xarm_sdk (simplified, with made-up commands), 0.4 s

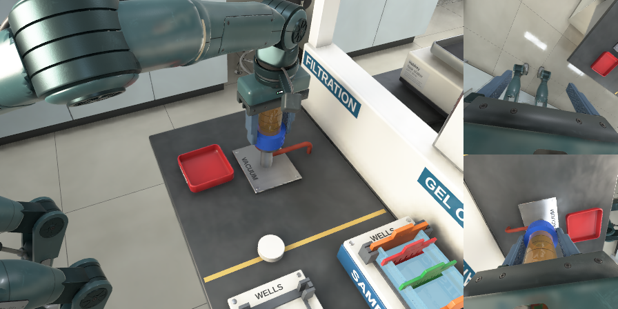R 551 -397 98, 0 0 -100, -95 30 0, 59. L 416 -31 238, 0 0 -100, 0 -100 0, 110. Camera 177 -715 554, 45 51 -73, 74 -67 -1
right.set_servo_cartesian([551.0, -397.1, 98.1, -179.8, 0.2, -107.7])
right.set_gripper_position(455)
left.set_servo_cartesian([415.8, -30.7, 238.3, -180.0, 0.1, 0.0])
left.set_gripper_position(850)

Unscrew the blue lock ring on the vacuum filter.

right.set_servo_cartesian([550.9, -395.7, 99.2, -179.5, -0.2, -61.0])
right.set_gripper_position(379)
left.set_servo_cartesian([415.5, -30.1, 238.5, -180.0, 0.0, 0.0])
